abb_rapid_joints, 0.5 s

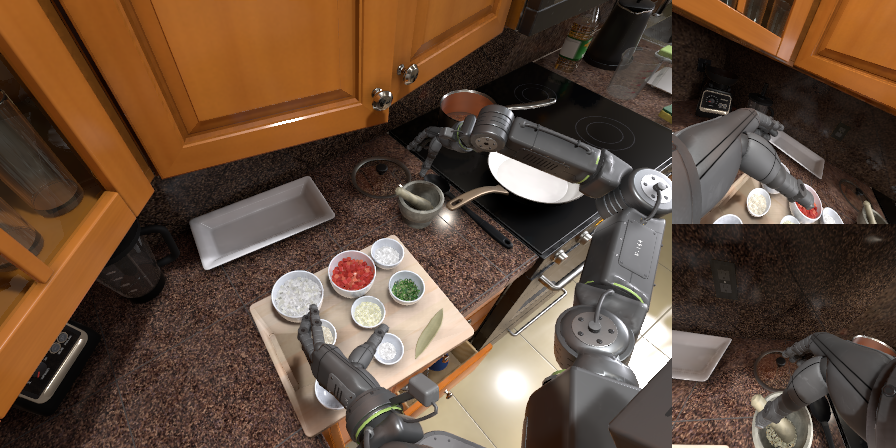R joints 70 108 -55 105 79 -62 72, 428 -570 1139, 43 25 -87, 52 -86 1, 79, tips 13 -7 104, 18 84 106, 3 86 105, -11 86 102, -23 83 88. L joints 87 26 -54 131 47 -79 129, 420 -77 1267, 16 -90 -40, -99 -14 -8, 81, tips 13 10 103, 18 -89 104, 3 -89 105, -11 -90 102, -24 -88 86. Torso joints 712. Camera 340 115 1752, 26 -56 -79, -93 -37 -4
T_ROB_R: MoveAbsJ [69.9,107.8,-54.7,105.2,79.1,-61.8,72.3], vmax, fine, tool0;
T_ROB_R: g_MoveTo 78.7;
T_ROB_R: Set_thumb [12.7,-6.7,104.4];
T_ROB_R: Set_index [17.9,83.7,106.0];
T_ROB_R: Set_middle [3.2,85.5,105.4];
T_ROB_R: Set_ring [-10.7,85.9,102.5];
T_ROB_R: Set_little [-23.2,83.0,88.4];
T_ROB_L: MoveAbsJ [87.1,25.7,-53.6,131.2,46.8,-79.3,129.0], vmax, fine, tool0;
T_ROB_L: g_MoveTo 80.6;
T_ROB_L: Set_thumb [12.7,10.3,103.3];
T_ROB_L: Set_index [17.8,-89.0,104.3];
T_ROB_L: Set_middle [3.3,-89.5,105.3];
T_ROB_L: Set_ring [-10.6,-90.1,102.1];
T_ROB_L: Set_little [-23.6,-87.9,85.7];
Set_torso [711.5];

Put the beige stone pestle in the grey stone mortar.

Stop;
